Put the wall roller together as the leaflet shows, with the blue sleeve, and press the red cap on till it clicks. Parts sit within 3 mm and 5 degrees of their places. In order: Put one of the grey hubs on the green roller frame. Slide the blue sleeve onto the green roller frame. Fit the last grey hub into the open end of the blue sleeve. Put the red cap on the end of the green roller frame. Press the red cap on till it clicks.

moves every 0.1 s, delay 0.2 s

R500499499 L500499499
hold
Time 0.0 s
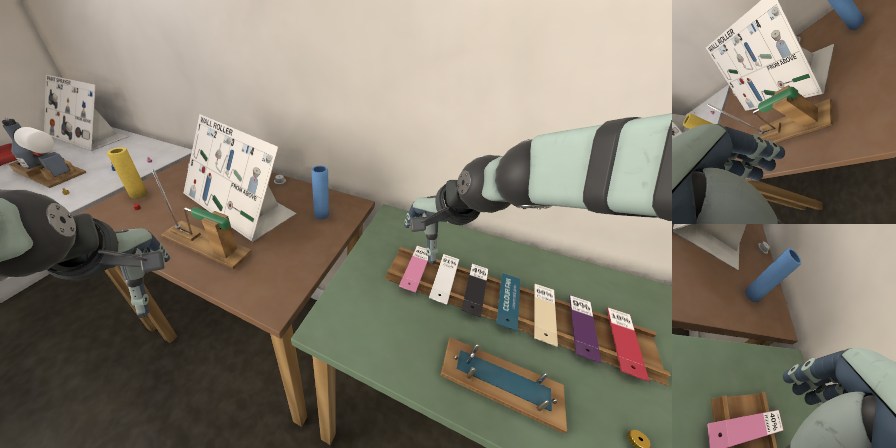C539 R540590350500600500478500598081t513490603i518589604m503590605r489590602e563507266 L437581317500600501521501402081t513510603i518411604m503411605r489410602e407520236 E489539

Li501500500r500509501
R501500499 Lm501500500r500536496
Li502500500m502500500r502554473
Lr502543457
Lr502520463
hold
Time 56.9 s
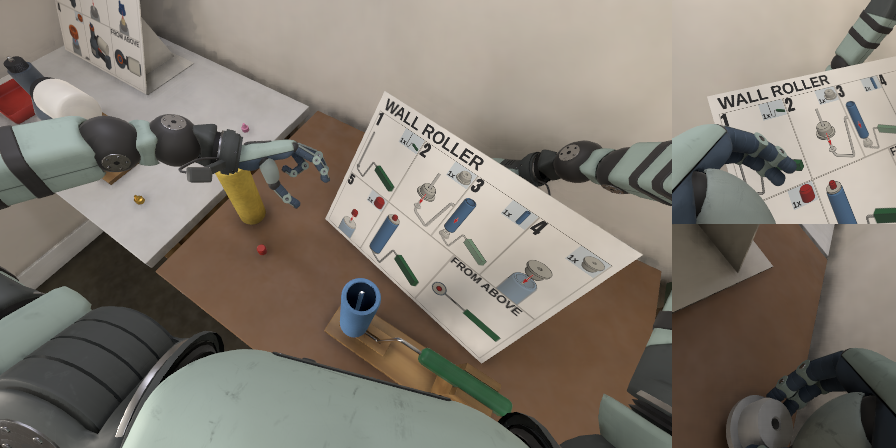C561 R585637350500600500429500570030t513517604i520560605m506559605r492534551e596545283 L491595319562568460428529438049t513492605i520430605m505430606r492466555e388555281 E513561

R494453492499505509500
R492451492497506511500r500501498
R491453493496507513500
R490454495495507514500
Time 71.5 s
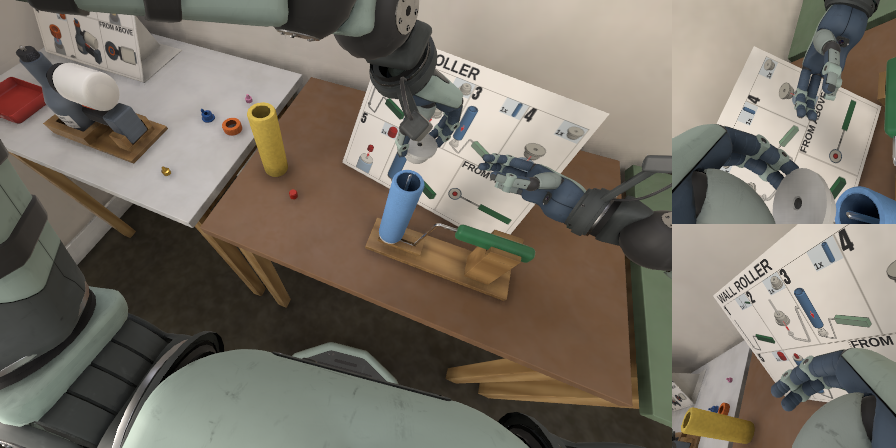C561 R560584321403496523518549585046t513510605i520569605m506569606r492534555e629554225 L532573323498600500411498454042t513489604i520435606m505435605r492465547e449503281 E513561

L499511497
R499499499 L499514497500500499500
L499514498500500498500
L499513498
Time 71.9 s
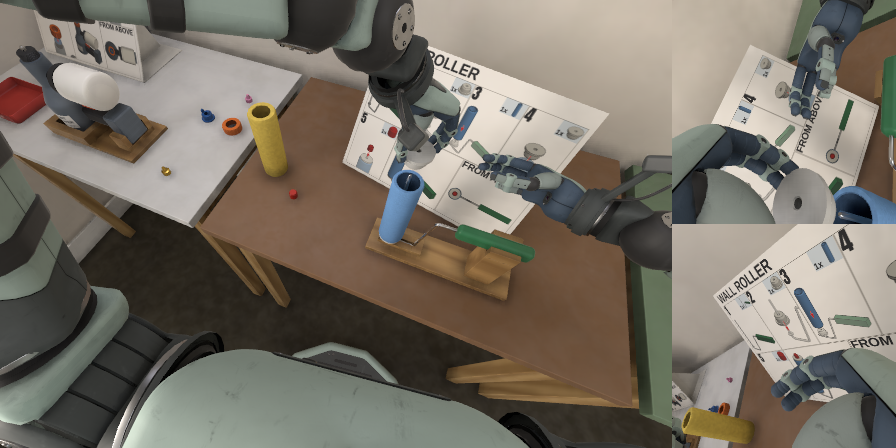C561 R560584321403496523518549585046t513510605i520569605m506569606r492534555e629554225 L532576322499600500411499454042t513489604i520435606m505435605r492465547e449503282 E513561

L498511499
L498506499
hold
hold
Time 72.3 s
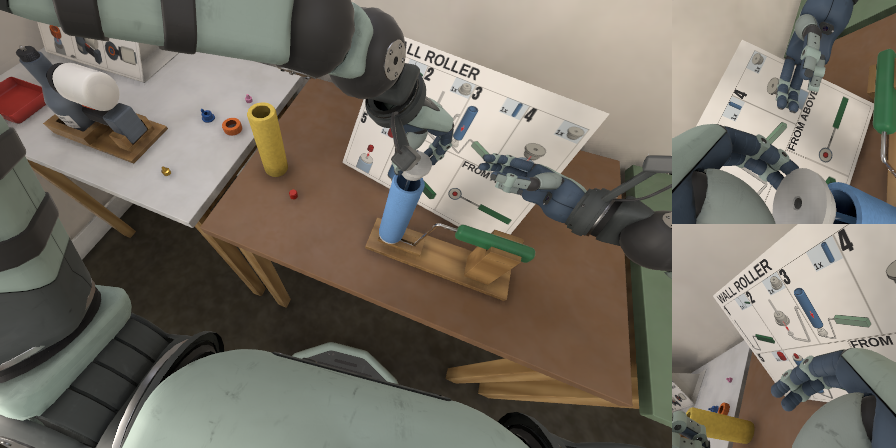C561 R561584321403496523518549585046t513510605i520569605m506569606r492534555e629554225 L532582322500600500411500454042t513489604i520435606m505435605r492465547e450505284 E513561

L499500499
L499501500
L499502500
L499504500
L498505499
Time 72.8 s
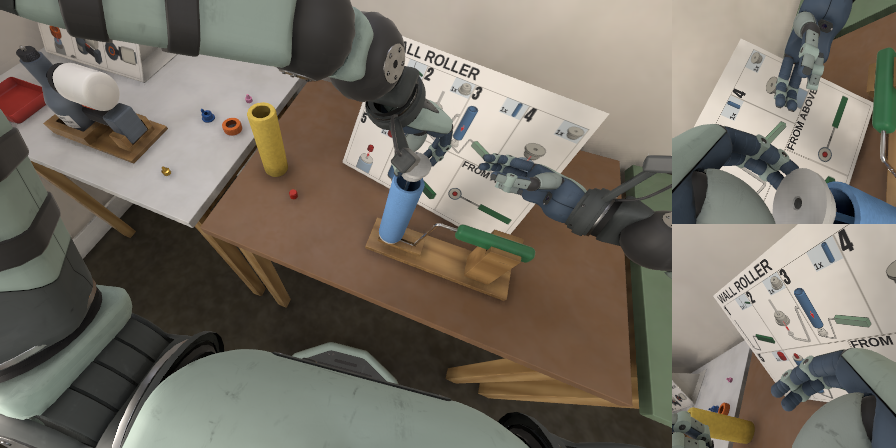C561 R561584321403496523518549585046t513510605i520569605m506569606r492534555e629554225 L532582322500600500411500454042t513489604i520435606m505435605r492465547e450505284 E513561

L498505499
L499505499
L499505499t502488499i499506499r500499499
L499505499
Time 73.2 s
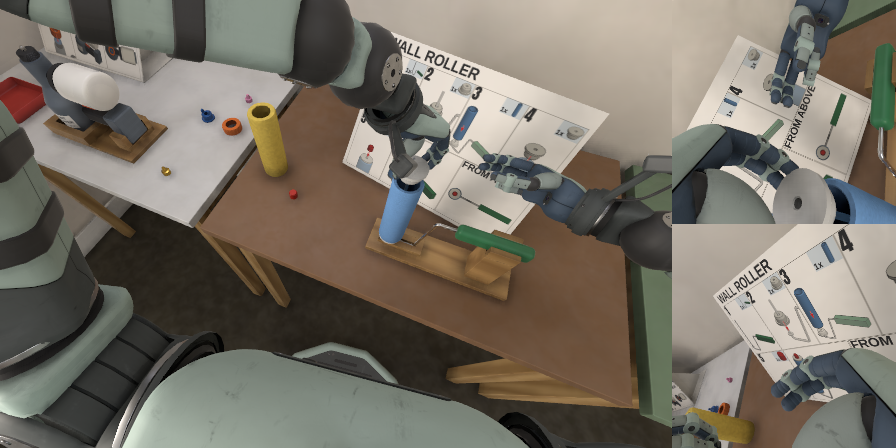C561 R561584321403496523518549585046t513510605i520569605m506569606r492534555e629554225 L532584322500600500411500454042t513489604i520435606m505435605r492465547e450505285 E513561

L499505499
L499505499
L498505499
L498505499
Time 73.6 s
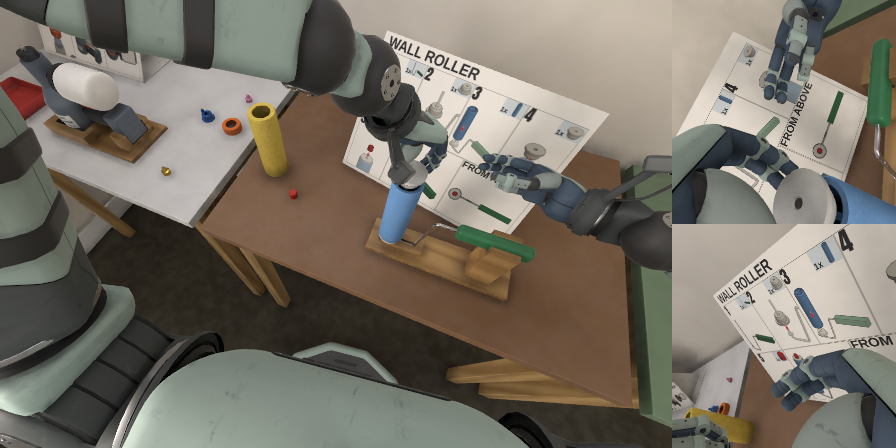C561 R561584321403496523518549585046t513510605i520569605m506569606r492534555e629554225 L532587322500600500411500454042t514490605i519435606m505436605r492464547e451506286 E513561

L499505499t499488499
L499505499
L499505499
L499504499
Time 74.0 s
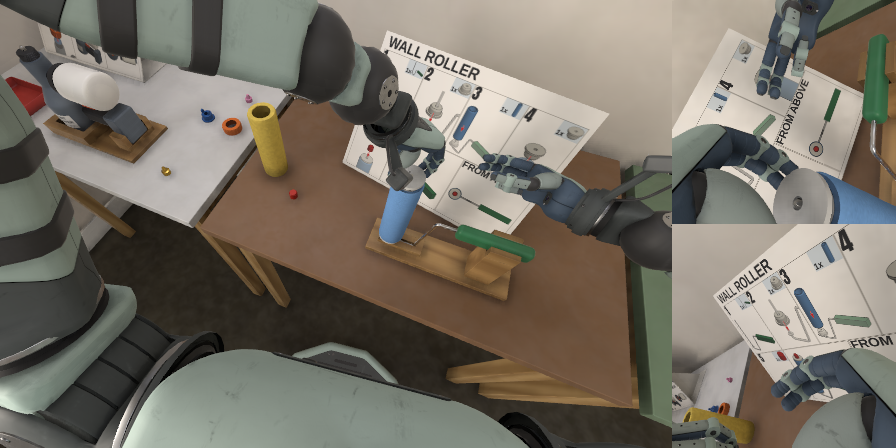C561 R561584321403496523518549585046t513510605i520569605m506569606r492534555e629554225 L532590322500600500411500454042t513490605i519435605m505436605r492464546e452507287 E513561

hold
L498499499
hold
hold
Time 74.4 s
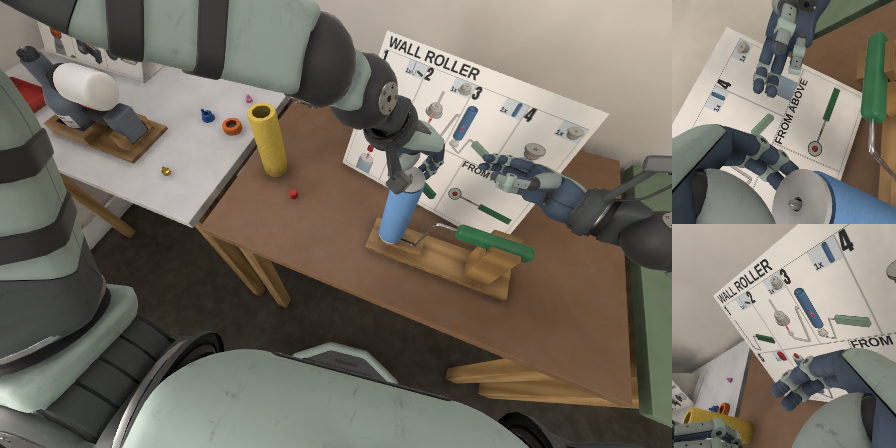C561 R561584321403496523518549585046t513510605i520569605m506569606r492534555e629554225 L532590322501600500411501454042t513490605i519436605m505436605r492464546e452507288 E513561

hold
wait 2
Lt500492499i500503499m500503499
Lt500499500i500501500m500501500
L499499499t500501500i500499500m500499500
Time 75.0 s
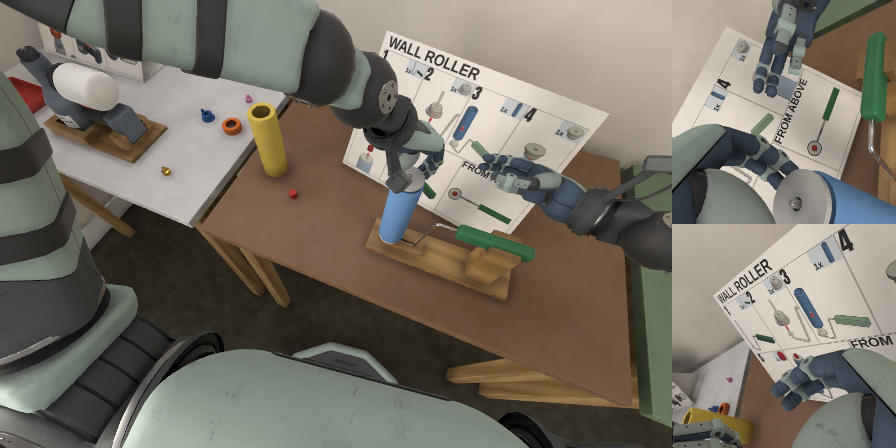C561 R561584321403496523518549585046t513510605i520569605m506569606r492534555e629554225 L532590322500600500411500454042t513490605i519436605m505436605r492464546e452507288 E513561

hold
Lt500501500i500499500m500499500
Li500499500m500499500
Lt500504500i500496500m500496500
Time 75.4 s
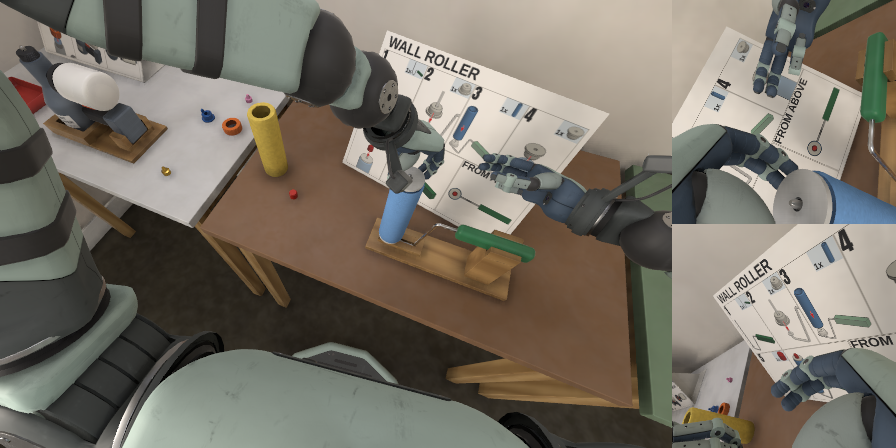C561 R561584321403496523518549585046t513510605i520569605m506569606r492534555e629554225 L532590322500600500411500454045t512492605i520434605m505434605r492464546e452507288 E513561

Lt500506500i500491500m500491500r500501504
Lm500491500
Lt500502500r500501504
Li500498500r500501504
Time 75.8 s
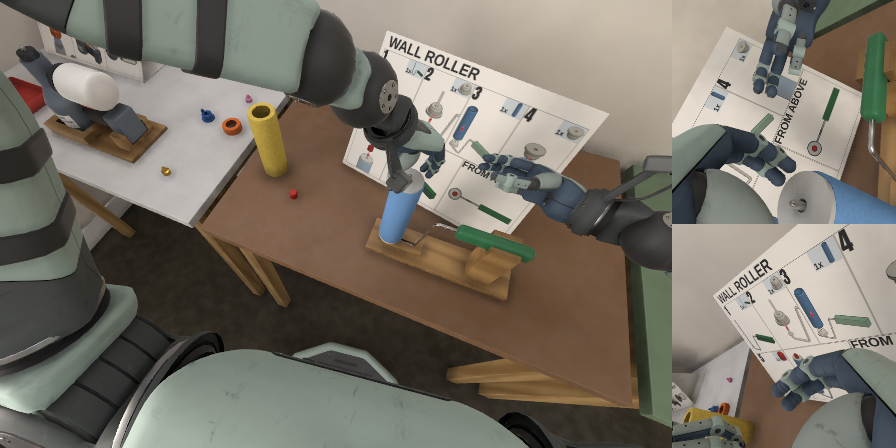C561 R561584321403496523518549585046t513510605i520569605m506569606r492534555e629554225 L532590322500600500411500454056t512496605i520428605m505428605r492464548e452507288 E513561

Lr500501504
L498499499r500501504
L498498499
L499494499
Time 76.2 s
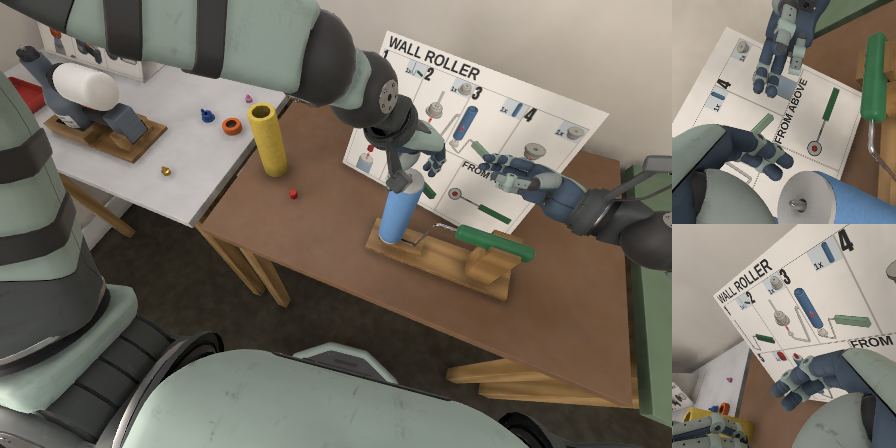C561 R561584321403496523518549585046t513510605i520569605m506569606r492534555e629554225 L532590322500600500411500454060t512497605i520425605m505424605r492466554e452507288 E513561

L499484499
L497476500
L494473502500499500500
L487478506500498500500
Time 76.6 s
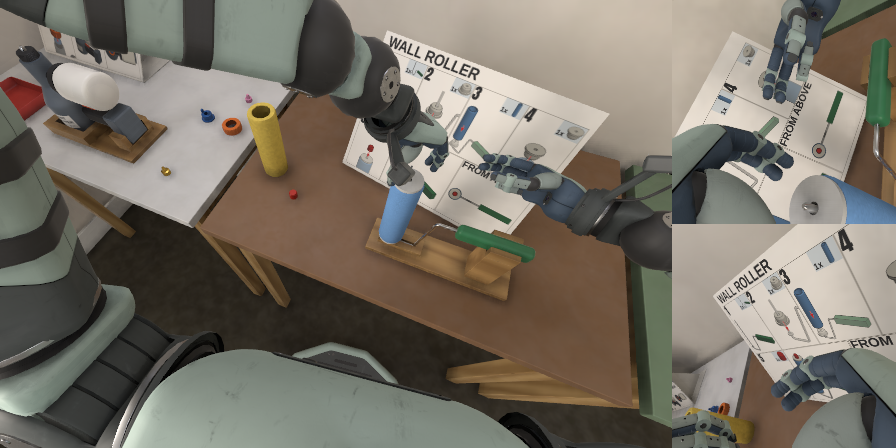C561 R561584321403496523518549585046t513510605i520569605m506569606r492534555e629554225 L532586322500600500411500454060t512497605i520425605m505424605r492466555e451506286 E513561

L477491512500497500500
L467504517500496500500
L460515520500496500500
L458521521500496500500
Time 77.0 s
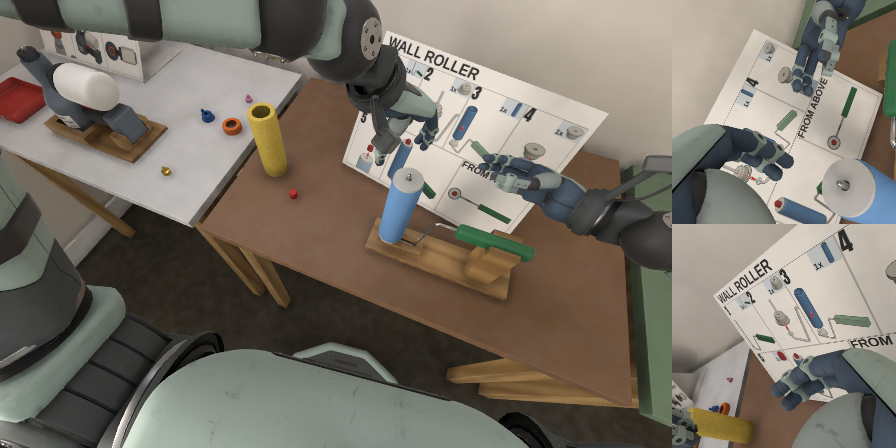C561 R560584321403496522518549585046t513510605i520569605m506569606r492534555e628554225 L525579326500600500413500450060t512497605i520425605m505424605r492466555e445504283 E513561

L458525521500496500500
L459527519500497500500
L460529518500497500500
L461529518500496500500
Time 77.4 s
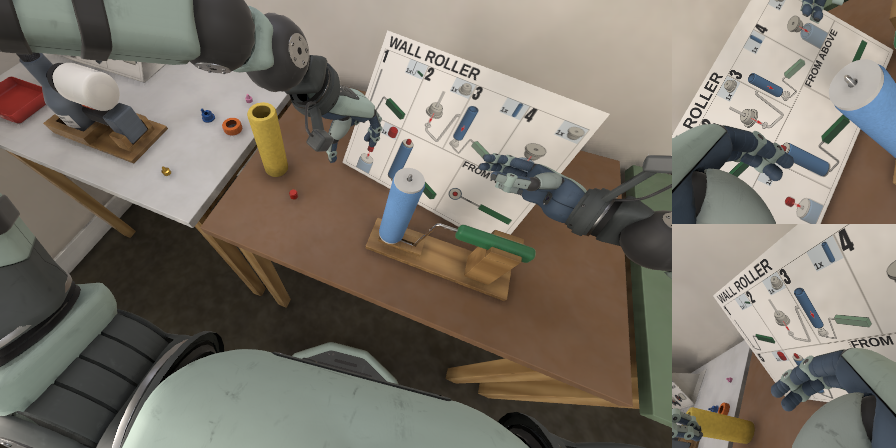C561 R561584321403496523518549585046t513510605i520569605m506569606r492534555e629554225 L507589335501600500416500445060t512497605i520425605m505424605r492466555e434508286 E513561

L461532518500496501500
L463533516500496501500e480521513
L465535515501496500500
L469536514501496500500
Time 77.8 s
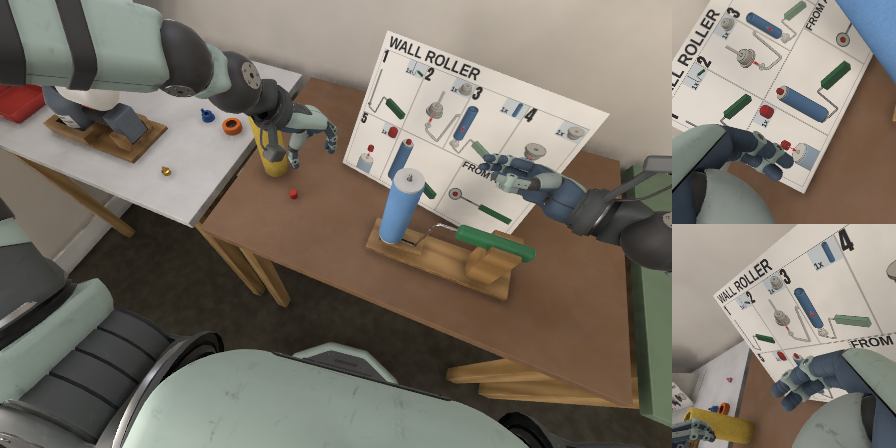C561 R561584321403496523518549585046t513510605i520569605m506569606r492534555e629554225 L490603344500600500420500441060t512497605i520425605m505424605r492466555e425515291 E513561

L475539511500497501500
L482539508500497501500
L491532503
L497521500501499500500
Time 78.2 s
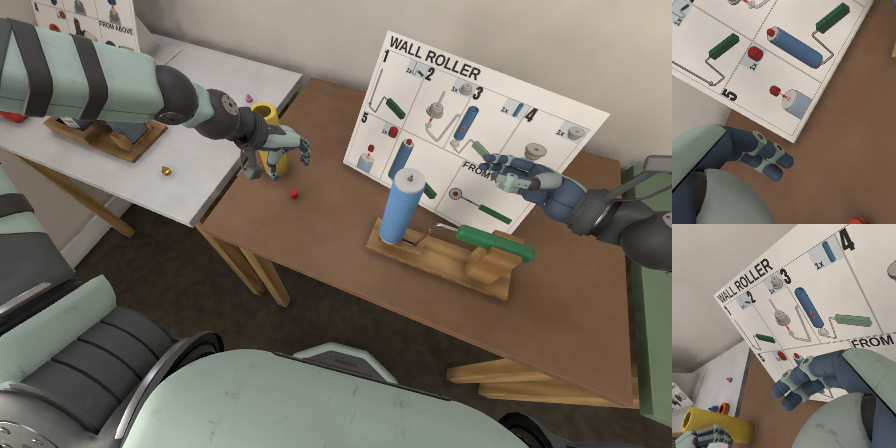C561 R561584321403496523518549585046t513510605i520569605m506569606r492534555e629554225 L477620349500600500423499437060t512497605i520425605m505424605r492466555e418525297 E513561

L499509499
hold
hold
hold
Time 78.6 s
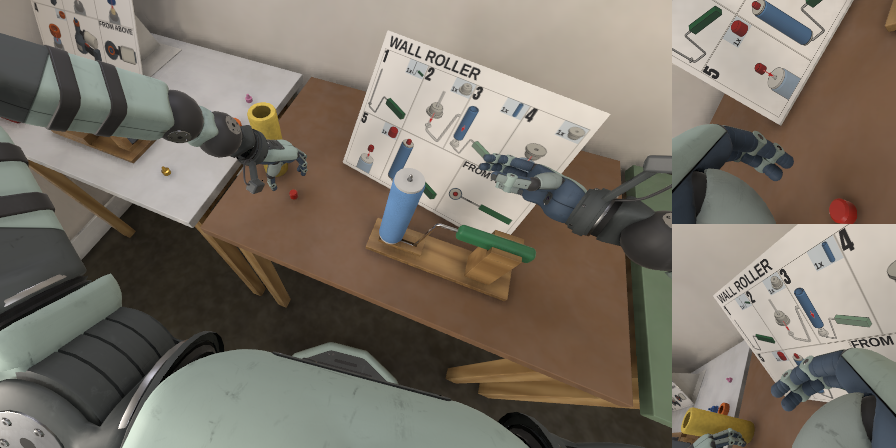C561 R561584321403496523518549585046t513510605i520569605m506569606r492534555e629554224 L476628350500600500424500435060t512497605i520425605m505424605r492466555e418531301 E513561

L501510501t500498500i500502500m500503500
L503520503t500495500i500506500m500506500
L503525503t500492500i500509500m500509500
L502526502t500490500i500510500m500510500
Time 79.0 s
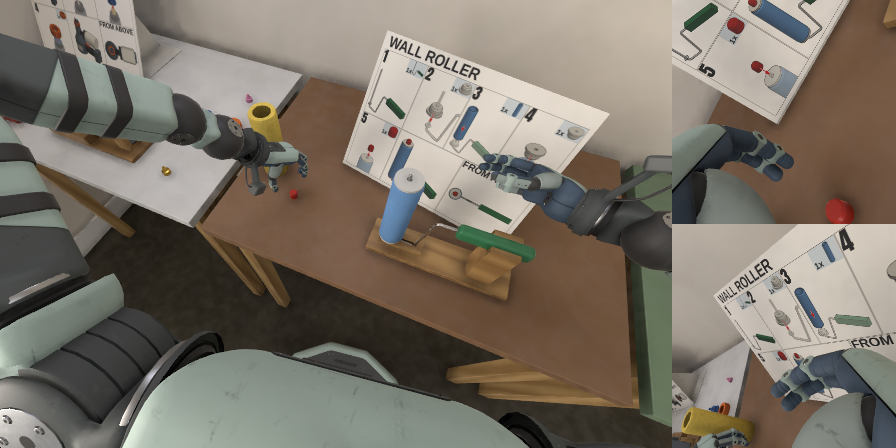C561 R561584321403496523518549585046t513510605i520569605m506569606r492534555e629554225 L476631351499600500424500435058t512496605i520426605m505426605r492466555e418532302 E513561

L500523501t500491500i500504500m500505500
L499518499t500497500i500504500m500505500
L500509499t500497500
Lm500502499
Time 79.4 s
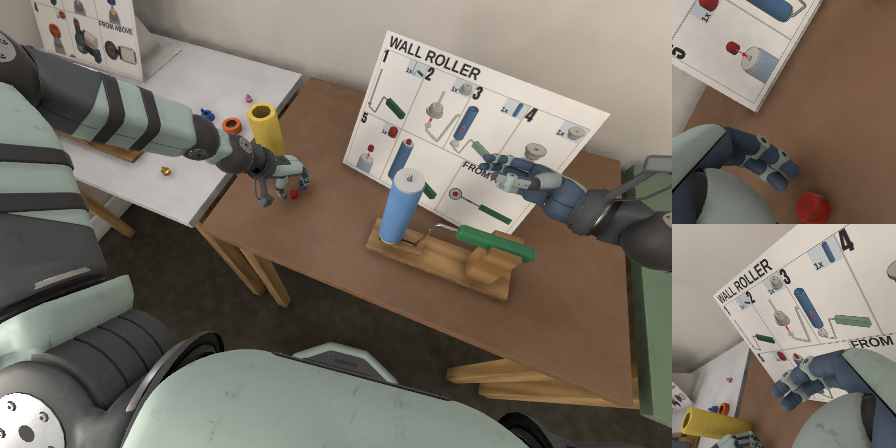C561 R561584321403496523518549585046t513510605i520569605m506569606r492534555e629554224 L477642352499600500424500435038t513486605i520435606m505435605r492466555e421539308 E513561

Lt501492499i500505499m500504499r500500498
Lt500499500i500501500m500501500r499500500
Lt500499500i500501500r500500501
Lt500498500i500503500m500503500r500500501
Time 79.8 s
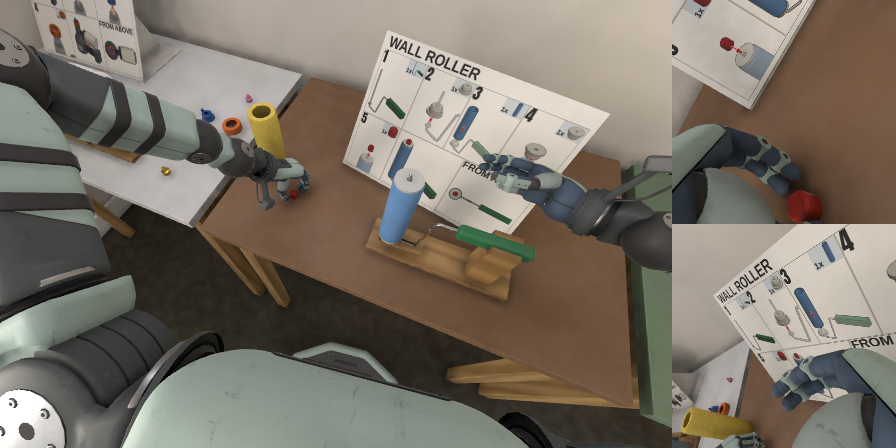C561 R561584321403496523518549585046t513510605i520569605m506569606r492534555e629554224 L477643352500600501424500435030t513482604i520439605m505439605r492466554e422541309 E513561

Lt500495500i500505500m500505500
Li500505500
Lt500495500i500505500m500504500
Lt500496500i500505500m500505500
Lt500496500i500505500
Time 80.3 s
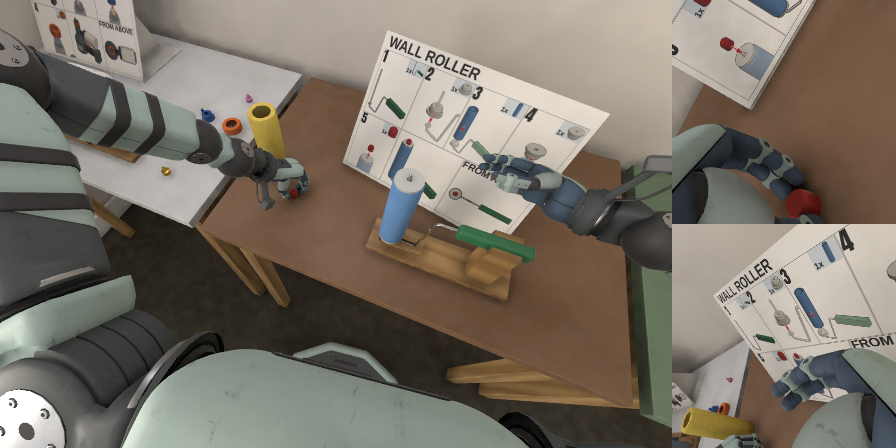C561 R561584321403496523518549585046t513510605i520569605m506569606r492534555e629554224 L477643352500600500424500435021t513478605i520444605m505444605r492466555e422541309 E513561

Lt500496500i500505500m500505500
Lt500498500i500501500m500501500
L499500499t500492498i499503499m500503499r500500499
Lt501485495i499505498m500505497r500500497
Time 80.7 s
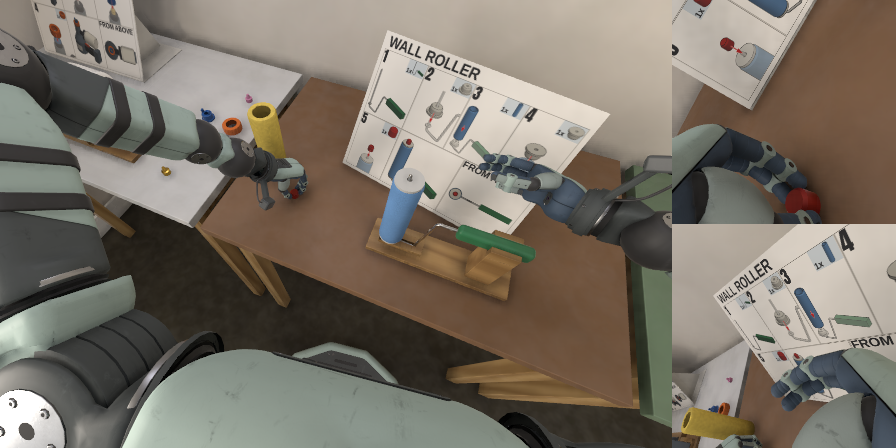C561 R561584321403496523518549585046t513510605i520569605m506569606r492534555e629554224 L477643352500600501424500435015t513476605i520448606m505448606r492466555e422541309 E513561

Lt501482493i499508497m500507496
L499498499t502484494
L500487499t501484495i499510497m500509497r500500498
L501474499i498509497r500500498
